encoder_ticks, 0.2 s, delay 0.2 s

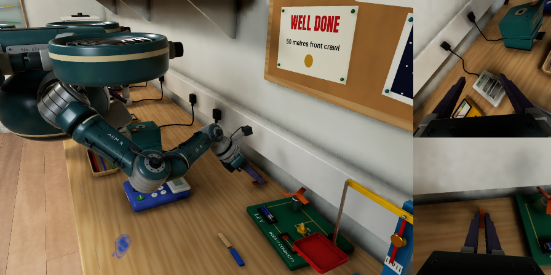R joints 41 38 -42 86 22 -66 -133, 521 -274 27, 67 -14 -72, -21 -98 0, 11. L joints -28 17 72 134 94 -96 107, 223 323 122, 73 -41 -55, -66 -63 -40, 80. Torso joints 456. Camera 18 -933 537, 40 82 -41, 90 -44 0
2513,2482,1566,3032,2299,1303,530,11,1734,2246,2862,3567,3117,954,3268,80,456

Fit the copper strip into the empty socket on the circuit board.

2543,2518,1584,3083,2348,1247,512,0,1734,2246,2862,3567,3117,954,3268,80,456
